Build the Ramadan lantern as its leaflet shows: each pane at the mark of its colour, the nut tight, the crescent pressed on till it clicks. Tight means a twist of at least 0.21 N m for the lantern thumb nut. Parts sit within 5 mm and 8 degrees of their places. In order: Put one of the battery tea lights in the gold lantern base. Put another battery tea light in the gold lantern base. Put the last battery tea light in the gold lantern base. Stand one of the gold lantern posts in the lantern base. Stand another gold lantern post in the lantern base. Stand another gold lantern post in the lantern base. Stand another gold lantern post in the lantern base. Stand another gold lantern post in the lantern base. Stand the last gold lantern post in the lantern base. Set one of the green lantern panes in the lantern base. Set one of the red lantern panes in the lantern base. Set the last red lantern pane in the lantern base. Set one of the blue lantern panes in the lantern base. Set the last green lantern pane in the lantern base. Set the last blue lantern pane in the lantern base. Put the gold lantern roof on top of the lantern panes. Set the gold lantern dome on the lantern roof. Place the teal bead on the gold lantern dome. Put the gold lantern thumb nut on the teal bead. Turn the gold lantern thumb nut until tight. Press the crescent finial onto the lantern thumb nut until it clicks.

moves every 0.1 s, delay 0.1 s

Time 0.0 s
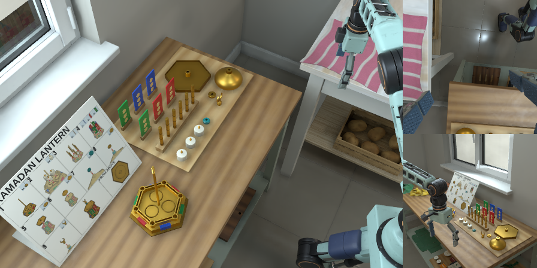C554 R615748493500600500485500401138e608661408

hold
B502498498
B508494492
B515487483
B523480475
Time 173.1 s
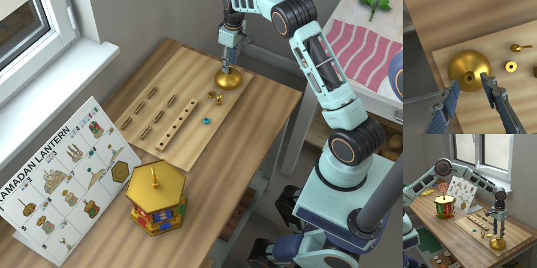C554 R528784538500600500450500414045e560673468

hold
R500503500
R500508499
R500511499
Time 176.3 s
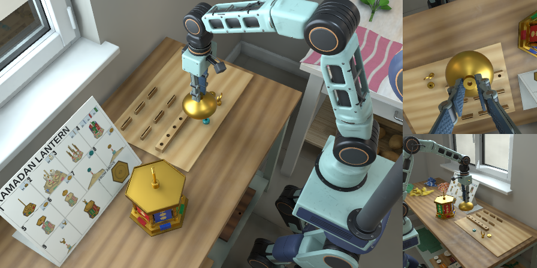C554 R499746465500600501450501414023e568644423

R481478452
R481478452
R480479452
R480479452
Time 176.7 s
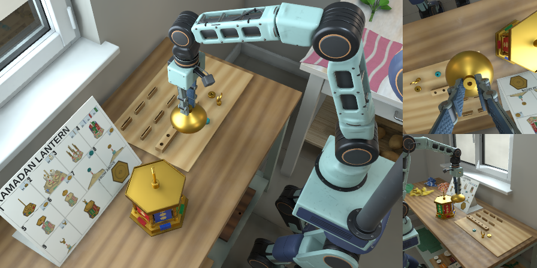C554 R491736445500600501450501414023e570643417

R480479452
R481479453
R480480453
R479482452
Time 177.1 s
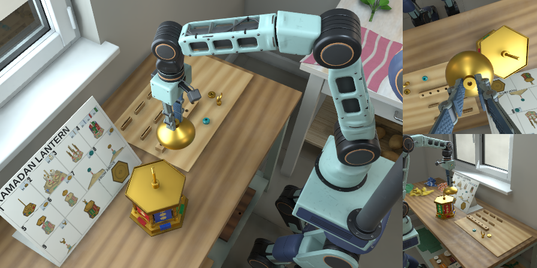C554 R483727424500600501449501414023e569643412

R478487453
R477496458
R477503464
R482507477
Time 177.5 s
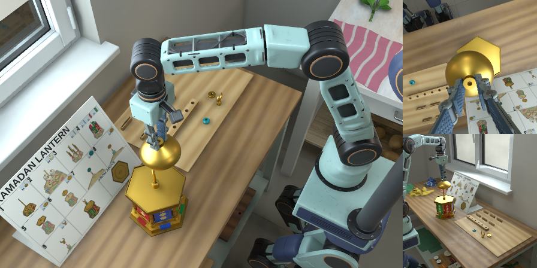C554 R473723405500600501449501414023e561646407

R489508488
R495505496
hold
hold
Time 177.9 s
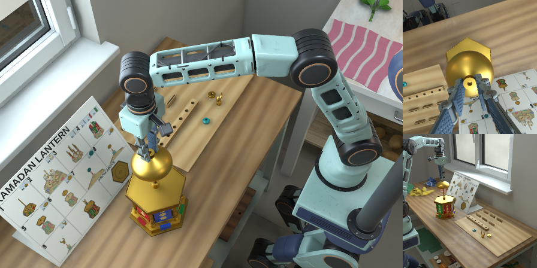C554 R469726400500600500450500414023e556650405

hold
hold
R500507500
R500516500
R500524500
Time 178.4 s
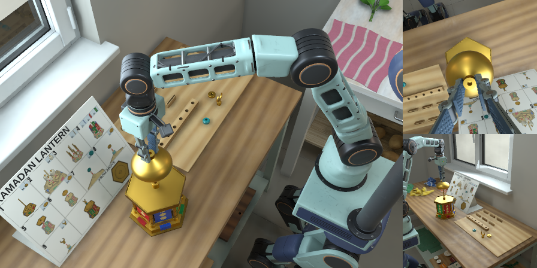C554 R469728400500600500450500414023e556650405

R500526500
R500521500
R500514500
R500508500
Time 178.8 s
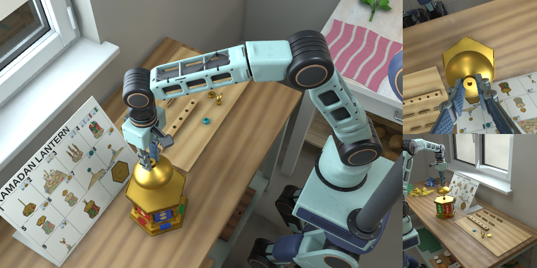C554 R469738400500600500450500414023e554651405

R500506500
R500504500
R501504500
hold
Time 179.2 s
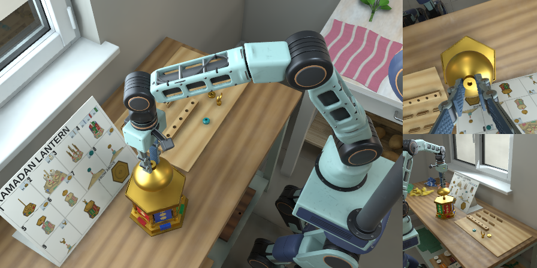C554 R469740400499600500450500414023e554651405

hold
R499503500
R498502500
R498502499
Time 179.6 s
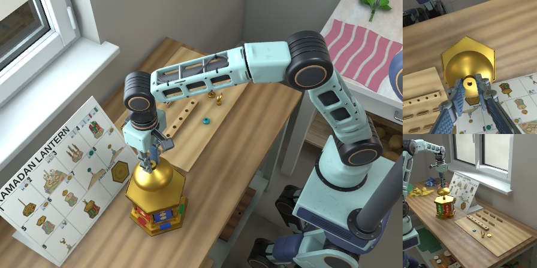C554 R468740400500600500450500414023e553651405

R499502498
R501502497
R503502498
R504502500
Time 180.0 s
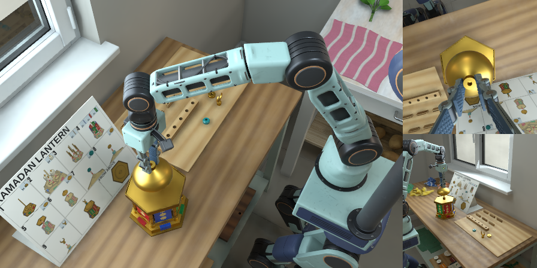C554 R468740399499600501450500414023e554651404

R504502501
R502501502
R500499502
R498499503
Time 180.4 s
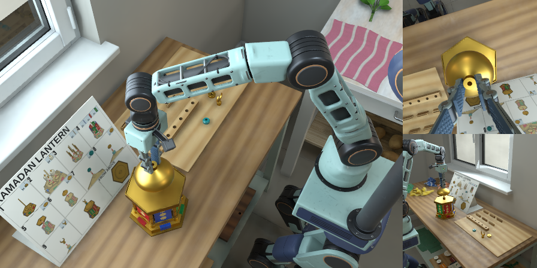C554 R469740400500600500450500414023e554651405

R497500502
R496500500
R497499499
R498500499
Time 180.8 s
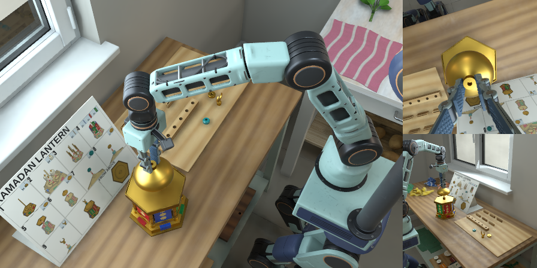C554 R469741400501600500450501414023e553651405

R500500499
R500501499
R500502499
hold
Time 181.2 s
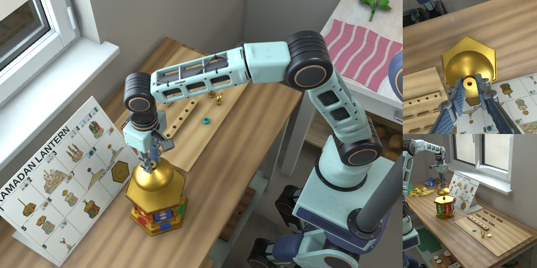C554 R469741400500600500450500414023e554651405

hold
hold
R500505500
R500511500e497502496
R500513500
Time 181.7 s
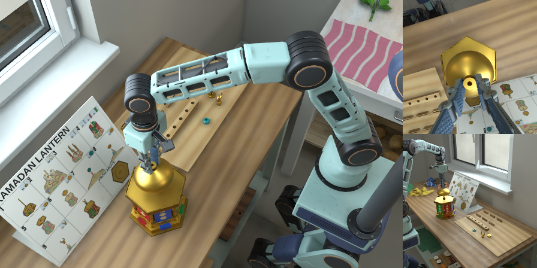C554 R469742400500600500450500414023e554651405

R500511500
R499509500
R499508500
hold
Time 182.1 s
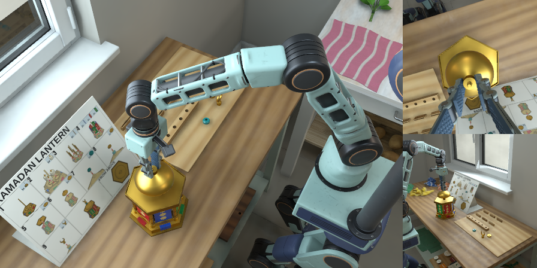C554 R469748400500600500450500414023e552652403

hold
hold
R500505500
R500511500
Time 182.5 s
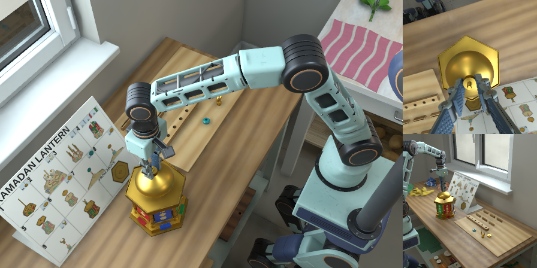C554 R469748400500600500450500414023e552652403

R500513500
R499511500
R499508500
R500506500
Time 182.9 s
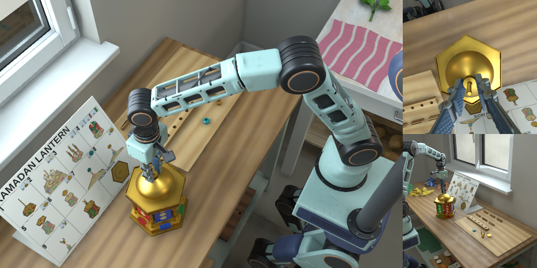C554 R469754400500600500450500414023e550653403

R500503500
hold
hold
R500501500500500500515
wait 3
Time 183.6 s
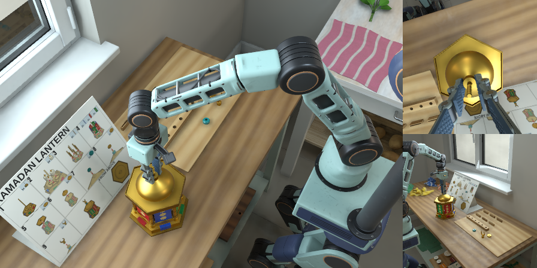C554 R469755400500600500450500414023e550653403

hold
R500500500
R499496500
R499490501
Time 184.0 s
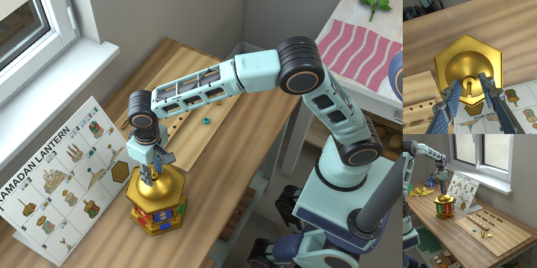C554 R469755400500600500450500414039e550653403

R495486506
R488485514
R488491525
R497499535
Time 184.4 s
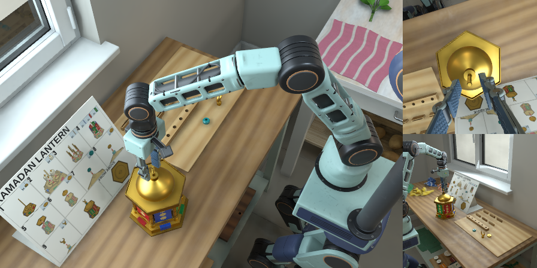C554 R465749404500600500450500414039e549654406

R509508542500500500506
R518515546
R522520546
R525521544
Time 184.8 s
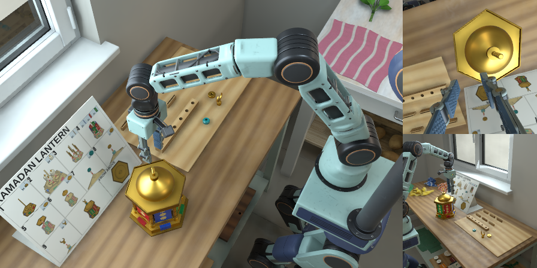C554 R469752420500600500450500414044e550653411

R526521543
R526521544
R525521543
R526522543
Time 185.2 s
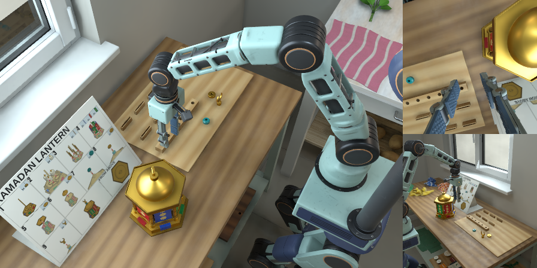C554 R481763441500600500450500414045e554651420

R526522544
R526522544
R525522543
R525523542
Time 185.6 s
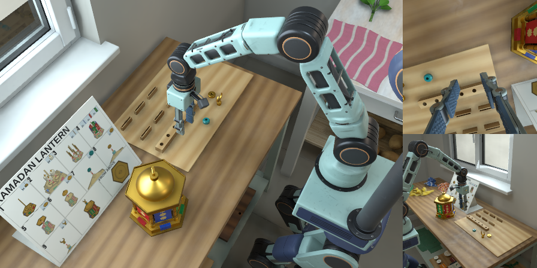C554 R492773460500600500450500413045e555653428

R525526542
R524529540
R521531535
R516532528
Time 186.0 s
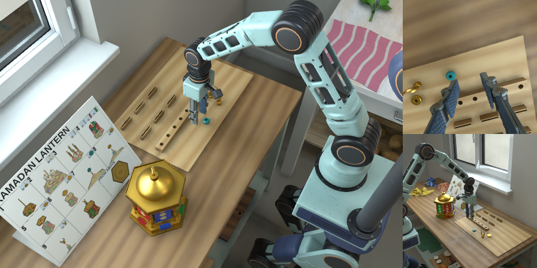C554 R502784478500600500450500413045e553657439

R511528520
R507520512
R503512506
hold
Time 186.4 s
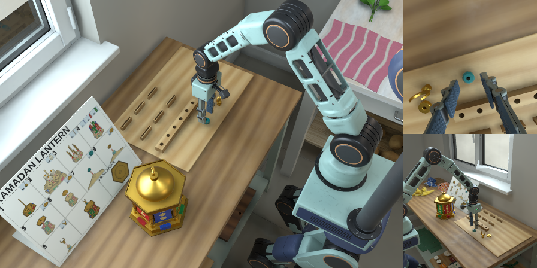C554 R507795486500600500450500413045e551662445

hold
hold
hold
R500506499
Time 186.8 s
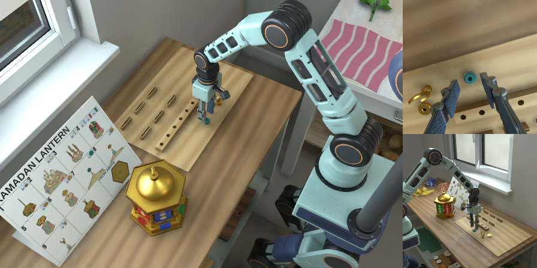C554 R507796486500600500450500413045e551662445

R500512499
R500514499
R500512500500500500460
R500508500500500500460
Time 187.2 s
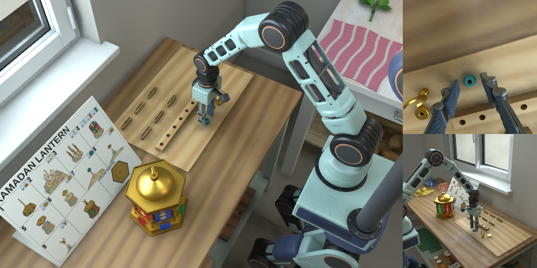C554 R507800485500600500450500413045e549665447

R500504500500500500460
R500501500500500500465
hold
hold
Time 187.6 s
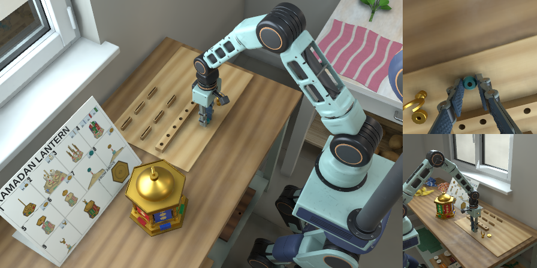C554 R507802485500600500450500413026e548666447

hold
hold
R499493499
R498484496
